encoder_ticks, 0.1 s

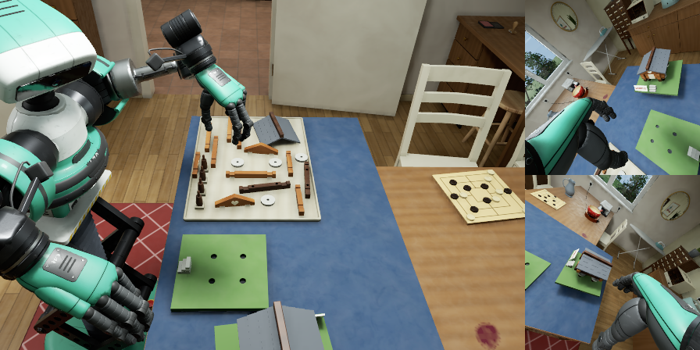R joints -1 86 53 105 90 -100 12, 378 -461 401, 1 0 -100, 100 0 1, 96, tips 15 -12 123, 21 106 124, 4 106 125, -13 107 122, -28 104 102. L joints 106 20 -58 96 74 -100 47, 455 -25 417, 0 0 -100, -91 42 0, 63, tips 15 -7 124, 24 -83 126, 6 -87 125, -10 -40 66, -21 -39 59. Torso joints 288. Base. Camera 621 -741 915, -8 76 -64, 99 13 3
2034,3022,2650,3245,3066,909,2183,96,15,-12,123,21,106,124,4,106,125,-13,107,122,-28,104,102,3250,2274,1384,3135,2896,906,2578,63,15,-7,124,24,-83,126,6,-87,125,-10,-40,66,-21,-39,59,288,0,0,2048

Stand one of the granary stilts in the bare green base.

2036,3026,2652,3241,3069,906,2183,96,15,-12,123,21,106,124,4,106,125,-13,107,122,-28,104,102,3165,2377,1444,3242,2984,957,2410,42,15,-19,124,24,-71,126,6,-75,125,-10,-40,67,-21,-39,59,285,0,0,2048
